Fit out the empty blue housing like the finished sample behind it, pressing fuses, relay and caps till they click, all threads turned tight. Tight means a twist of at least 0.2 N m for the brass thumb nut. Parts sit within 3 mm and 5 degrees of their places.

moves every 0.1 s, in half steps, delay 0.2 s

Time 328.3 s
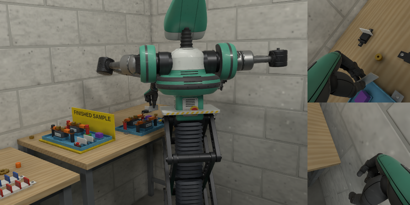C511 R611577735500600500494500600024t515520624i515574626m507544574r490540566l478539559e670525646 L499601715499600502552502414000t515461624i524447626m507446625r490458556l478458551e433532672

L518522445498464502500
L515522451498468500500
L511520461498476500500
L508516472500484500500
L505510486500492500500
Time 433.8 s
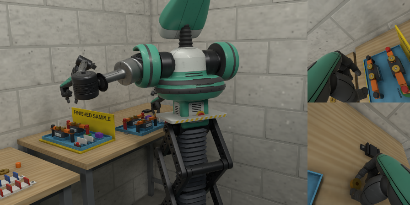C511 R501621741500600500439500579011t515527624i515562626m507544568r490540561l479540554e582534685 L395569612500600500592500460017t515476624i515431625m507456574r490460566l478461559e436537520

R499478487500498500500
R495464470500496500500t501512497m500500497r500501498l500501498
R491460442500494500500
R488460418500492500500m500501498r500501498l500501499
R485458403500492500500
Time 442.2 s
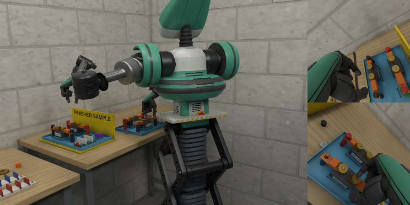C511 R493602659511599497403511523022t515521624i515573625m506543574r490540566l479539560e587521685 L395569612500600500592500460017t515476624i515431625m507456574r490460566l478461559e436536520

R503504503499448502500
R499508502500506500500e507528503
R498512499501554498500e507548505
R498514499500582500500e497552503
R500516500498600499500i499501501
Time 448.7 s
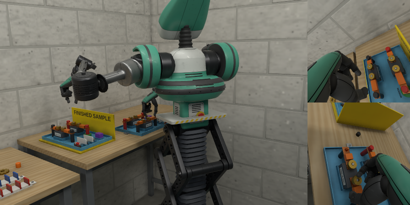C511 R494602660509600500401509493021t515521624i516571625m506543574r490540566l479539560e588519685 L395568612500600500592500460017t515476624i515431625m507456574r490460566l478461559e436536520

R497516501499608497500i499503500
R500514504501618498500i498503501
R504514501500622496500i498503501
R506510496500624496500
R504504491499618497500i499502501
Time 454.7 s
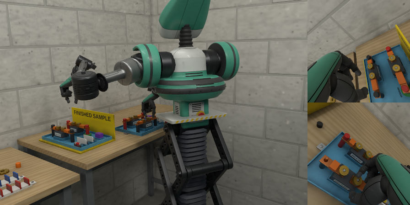C511 R492603659504600491440509580022t515521624i515572625m506543574r490540566l479539560e578531684 L395569612500600500592500460017t515476624i515431625m507456574r490460566l478461559e436537520

R505500493499544497500i499502501
R503494503501452498500i499501501
R503494510501396498500i500499501
R501496509500382500500e584476516
R500496504500382500500i501497499
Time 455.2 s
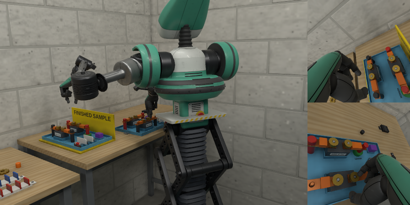C511 R493602659506599491448511585023t515521624i514576626m506543574r490540566l479539560e576531684 L395569612500600500592500460017t515476624i515431625m507456574r490460566l478461559e436537520

R503498503501384503500
R503500503501396503500i501497499
R504502501499412502500i501497499e513450501
R506504502499422502500e486432497
R503506503e484444496
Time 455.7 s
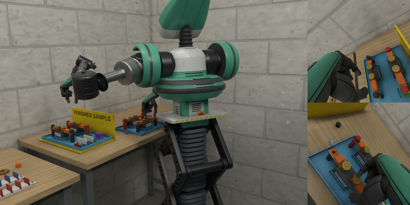C511 R494603660511599500401511505022t515521624i515574625m506543574r490540566l479539560e588522686 L395569612500600500592500460017t515476624i515431625m507456574r490460566l478461559e436537520

R499508502500514500500i500498500e488484497
R497512497499556497500e493516501
R499514497499578497500i499499501e490538503
R500514500499596497500i499500501e478546502
R499514502501612498500i499501501e457546500
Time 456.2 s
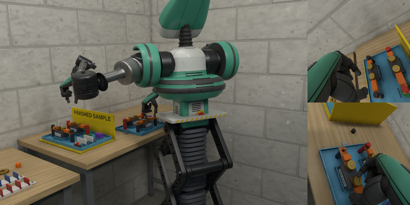C511 R493603659510600498401510510021t515521624i516571624m506543574r490540566l479539560e586518685 L395568612500600500592500460017t515476624i515431625m507456574r490460566l478461559e436536520

R501516503501620498500
R505514498499622497500i499500501
R505506493497624497500
R503498488497612497500
R502498490499570497500
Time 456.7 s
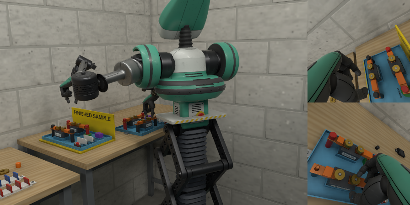C511 R492603659503600491455509589022t515521624i515572626m506543574r490540566l479539560e571529683 L395569612500600500592500460017t515476624i515431625m507456574r490460566l478461559e436537520

hold
hold
Ri500497499
R503498499500490500500i500496499
R501496503500448500500
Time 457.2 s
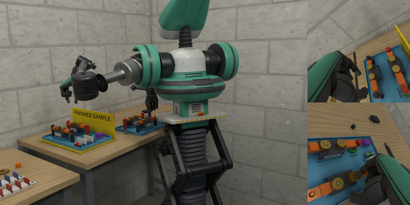C511 R492603658500599490495510599023t515521624i515574626m506543574r490540566l479539560e565532681 L395569613500600500592500460017t515476624i515431625m507456574r490460566l478461559e436537520

R501494507500406500500
R501494507500384500500i501496499
R500494504500380500500i502495499
R501498503500382500500i501500500
R503500503500388500500
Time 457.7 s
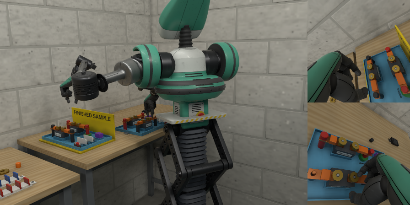C511 R493602659507599492434511574021t515521624i515571625m506543574r490540566l479539560e579524685 L395569613500600500592500460017t515476624i515431625m507456574r490460566l478461559e436537520

R505500504499402502500e527456498
R504502506499416502500i499501500
R504504506499428502500
R501508503499476502500e510518502
R498510499500534500500e517558505
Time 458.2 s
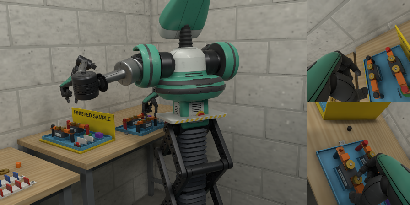C511 R494603660511599501401511494022t515521624i515572625m506543574r490540566l479539560e586515685 L395569612500600500592500460017t515476624i515431625m507456574r490460566l478461559e436537520

R498514499499570497500e509566504
R497514501501592498500e487554501
R499514504501610498500i499503501e464546499
R500514504501620498500i499504501
R504514506500624496500
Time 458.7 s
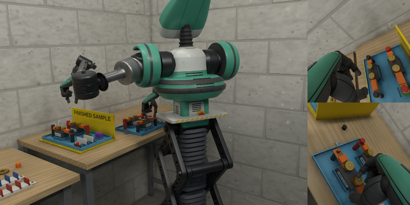C511 R493603658508600494411510545021t515521624i516570625m506543574r490540566l479539560e585527685 L395569612500600500592500460017t515476624i515431625m507456574r490460566l478461559e436537520

R507510503500626496500
R509504495500622496500i497503501
R507500494500554496500
R505496504501460496500
R504496510501402498500i498499500
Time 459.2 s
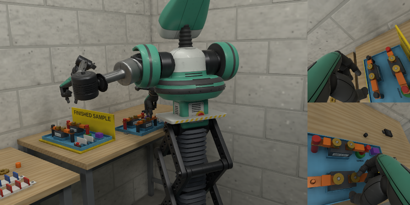C511 R492602657501599489482511598023t515521624i515575626m506543574r490540566l479539560e569536682 L395569613500600500592500460017t515476624i515431625m507456574r490460566l478461559e436537520

R503498510500384500500i500499500e586476517
R502498505500382500500e582482511
R503498503500382500500i501498499
R503500503501394503500
R502500505500410504500e519452501
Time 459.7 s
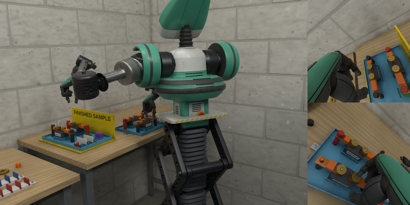C511 R494602659511599495409512539022t515521624i514574626m506543574r490540566l479539560e587528685 L395568613500600500592500460017t515476624i515431625m507456574r490460566l478461559e436537520

R505504504499422502500e490432498
R502504505500454500500
R499508502500512500500
R498512499500556500500i500500501
R498514499501582498500
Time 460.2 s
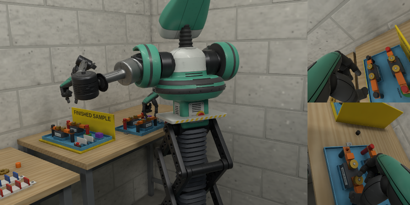C511 R494603660510599501401510488022t515521624i515572625m506543574r490540566l479539560e587518685 L395569612500600500592500460017t515476624i515431625m507456574r490460566l478461559e436537520

R497514501499602497500
R499514504499618497500
R502514505501624498500i498503501
R506514500500624496500
R507508492500624496500
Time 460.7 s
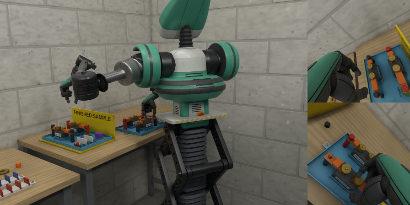C511 R492603658506600492425510565022t515521624i516572626m506543574r490540566l479539560e579527685 L395569612500600500592500460017t515476624i515431625m507456574r490460566l478461559e436537520

R504500491500588496500i499499500
R503496499499498497500
R503494508501420498500i499497499
R504494510500386500500i501496499e583474518
R504496506500380500500e585480514
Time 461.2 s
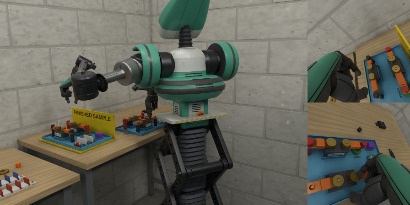C511 R492603658503599490467511594023t515521624i514575626m506543574r490540566l479539560e573530684 L395569612500600500592500460017t515476624i515431625m507456574r490460566l478461559e436537520

R503498503499382502500i501499500
R501500503499390502500
R500498504501406503500e528460500
R503502503499418502500e497438497
R504504506499434502500
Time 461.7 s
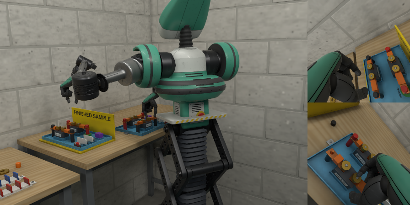C511 R494603659511599498403511520022t515521624i515572625m506543574r490540566l479539560e588522686 L395569612500600500592500460017t515476624i515431625m507456574r490460566l478461559e436537520

R501506503499486502500e500502500
R498510499500542500500
R497514497501574498500e495540502
R498514499501596498500e480548501
R499514502499612497500i499502501
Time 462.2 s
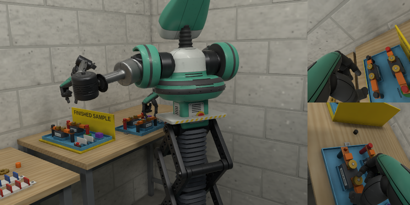C511 R493603659510600498401510513021t515521624i516570625m506543574r490540566l479539560e587521685 L395568612500600500592500460017t515476624i515431625m507456574r490460566l478461559e436537520

R500514504499622497500i498503501
R503512503500624496500
R507508499500626496500
R507502494501614496500i497505501
R504498500501536496500i497506501
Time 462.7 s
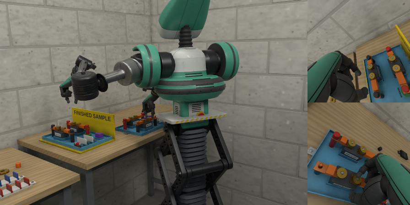C511 R492603658502599489461511592020t515521624i516569625m506543574r490540566l479539560e573532683 L395569612500600500592500460017t515476624i515431625m507456574r490460566l478461559e436537520

R503494508501446496500
R504496512501396498500i499505500
R503496508500382500500i500502500e586476517
R502498505500382500500i501498499
R503498503501384503500
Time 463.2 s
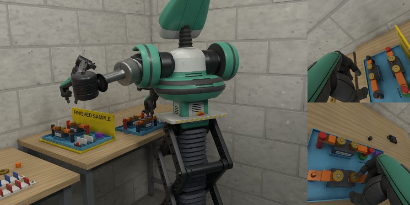C511 R493603659508599492430512570023t515521624i514575626m506543574r490540566l479539560e580528685 L395569613500600500592500460017t515476624i515431625m507456574r490460566l478461559e436537520

R503498503501398503500
R503500503499416502500e513452499
R503504503499424502500e487430495
R500504504499458502500e481446494
R497506503500514500500
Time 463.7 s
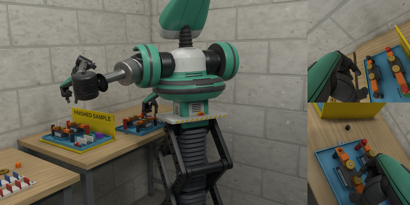C511 R494603659511599501401511491022t515521624i515573625m506543574r490540566l479539560e587517685 L395568612500600500592500460017t515476624i515431625m507456574r490460566l478461559e436536520

R497510497498556499500
R498512499501574498500i500501501
R497512501501592498500
R499512504501608498500
R501512503501620498500
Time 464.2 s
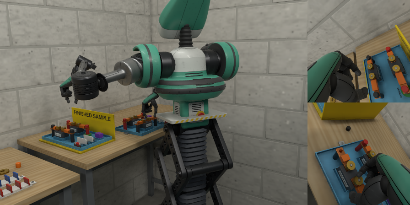C511 R493603658509599496406510533020t515521624i516569624m506543574r490540566l479539560e584519685 L395568612500600500592500460017t515476624i515431625m507456574r490460566l478461559e436537520

R504510501501624498500i498506502
R504502500500624496500i497507502
R504494495500616496500i497508501
R504494495501576496500
R501496496i498505500
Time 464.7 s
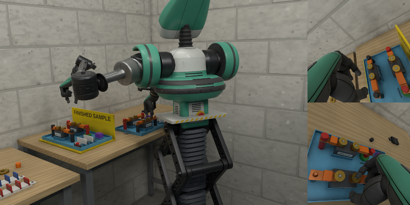C511 R492603658501599489483511598021t515521624i515572626m506543574r490540566l479539560e567530682 L395569612500600500592500460017t515476624i515431625m507456574r490460566l478461559e436537520

Ri500499500
Ri501497499
hold
Ri501498500
hold
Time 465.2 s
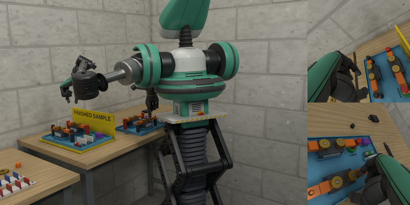C511 R493602657501599489496511599022t515521624i515573625m506543574r490540566l479539560e564531681 L395569612500600500592500460017t515476624i515431625m507456574r490460566l478461559e436537520

R498498499
hold
hold
hold
R499500502500494500500
R499500502501486503500
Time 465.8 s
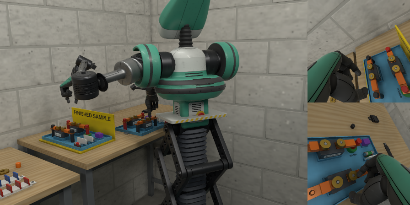C511 R492602657501599490495510599022t515521624i515573626m506543574r490540566l479539560e564531681 L395569612500600500592500460017t515476624i515431625m507456574r490460566l478461559e436537520

R499500504503476503500
R499500504503470503500
R500500504504466501500
R499500504503464503500
R499500504503464503500
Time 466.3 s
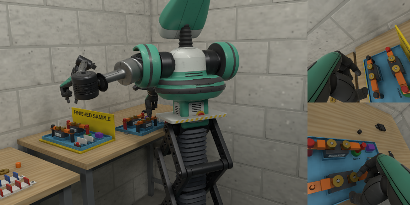C511 R492602658501600492470508595022t515521624i515573626m506543574r490540566l479539560e568528682 L395569612500600500592500460017t515476624i515431625m507456574r490460566l478461559e436537520

R499500504503464503500
R498500506505464504500
R498500506505464504500
R499500504503464503500
R499500504503464503500
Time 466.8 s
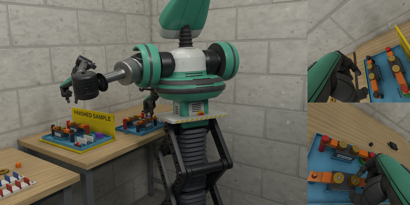C511 R491602659500600496441503580022t515521624i515573626m506543574r490540566l479539560e574525684 L395569612500600500592500460017t515476624i515431625m507456574r490460566l478461559e436537520

R499500504503462503500
R498500506505462504500
R498500506505464504500
R499500504503464503500
R499500504503464503500
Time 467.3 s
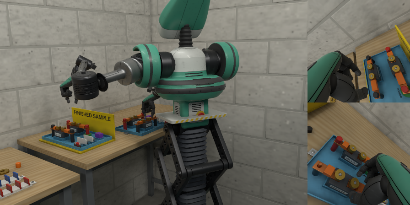C511 R491603660498600499419499559022t515521624i515573626m506543574r490540566l479539560e581522685 L395569612500600500592500460017t515476624i515431625m507456574r490460566l478461559e436537520

R499500504503464503500
R500500504503466503500
R499502504503468503500
R499500504503474503500
R499502502501480503500
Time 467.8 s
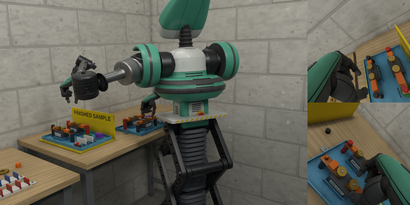C511 R490603662495600501404495528022t515521624i515573626m506543574r490540566l479539560e586519685 L395569612500600500592500460017t515476624i515431625m507456574r490460566l478461559e436537520

R500508500
R499516502500496500500
R499520502
R500520500
R501514498
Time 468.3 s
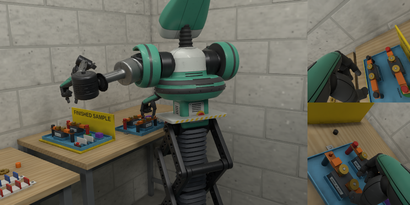C511 R490606662494600501402494521022t515521624i515573626m506543574r490540566l479539560e587519685 L395569612500600500592500460017t515476624i515431625m507456574r490460566l478461559e436537520

hold
hold
hold
R502498501t500504501i500494500
hold
Rt500504500i500494500
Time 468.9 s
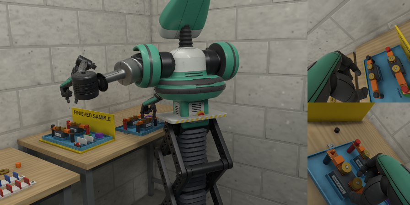C511 R490608662494600501402494521019t515523625i515570626m506543574r490540566l479539560e587521685 L395569612500600500592500460017t515476624i515431625m507456574r490460566l478461559e436537520

Rt500506500i500494500
Rt500506500i500494500
Rt500505500i500496500
Rt500507498i501491498
Rt502523492i504476491m500500498r500501498l500500498
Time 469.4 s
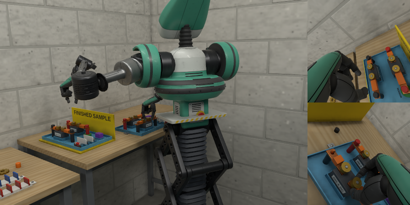C511 R490608662494600501402494521010t515529625i516564626m506543574r490540565l479539559e587521685 L395569612500600500592500460017t515476624i515431625m507456574r490460566l478461559e436537520

Rt504536483i507463481m500500497r500500497l501500497
Rt504537483i507462480m500500497r500500497
R501498498500508500500t503530487i505469485m500500497r500500497l501501497
R501498498500516500500t502523492i504475490m500500497r500500497
R500498500500520500500t501518494i503480493m500500497r500500497l500500498
R502498501500522500500t502518494m500500497r500500497l500500498
R502498501500522500500t503519494m500500497l500500498
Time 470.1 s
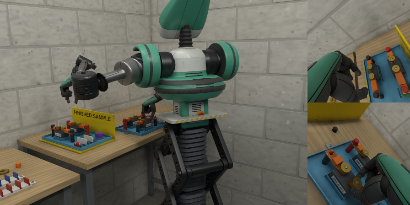C511 R490608662494600502405494530009t514529624i515563626m506544569r490540560l479540555e587523686 L395569612500600500592500460017t515476624i515431625m507456574r490460566l478461559e436537520

R502500501500522500500m500500497r500501497l500501498
R502500501500522500500t504523492i504476490m500500497l500501498
R502498501500522500500t505527490i505472488
R502500501500522500500t505531488i506469486m500501498r499501499l500501499
R503498499500520500500t506534485i507466483l500501499
